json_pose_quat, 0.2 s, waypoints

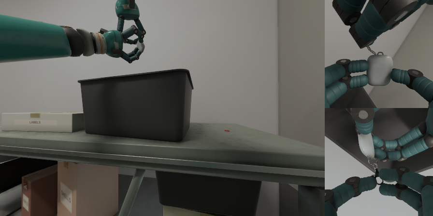R 616 -275 383, 33 -36 -87, 26 92 -29, 2, tips 0 -11 130, 12 8 131, -12 7 130. L 567 -286 357, -1 -95 30, -85 17 51, 29, tips 0 24 130, 12 -22 131, -12 -22 131. Camera 170 -59 100, 76 -65 1, -65 -76 0
{"right": {"position": [0.616, -0.275, 0.383], "rotation": [0.188, 0.101, 0.962, -0.170], "gripper": 0.002, "thumb": [0.000, -0.011, 0.130], "index": [0.012, 0.008, 0.131], "middle": [-0.012, 0.007, 0.130]}, "left": {"position": [0.567, -0.286, 0.357], "rotation": [0.708, 0.515, -0.287, 0.388], "gripper": 0.029, "thumb": [0.000, 0.024, 0.130], "index": [0.012, -0.022, 0.131], "middle": [-0.012, -0.022, 0.131]}}

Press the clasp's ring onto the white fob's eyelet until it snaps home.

{"right": {"position": [0.615, -0.275, 0.383], "rotation": [0.187, 0.101, 0.962, -0.169], "gripper": 0.000, "thumb": [0.000, -0.006, 0.127], "index": [0.012, 0.003, 0.128], "middle": [-0.012, 0.004, 0.129]}, "left": {"position": [0.568, -0.285, 0.357], "rotation": [0.710, 0.516, -0.284, 0.386], "gripper": 0.014, "thumb": [0.000, 0.012, 0.122], "index": [0.012, -0.015, 0.129], "middle": [-0.012, -0.014, 0.128]}}
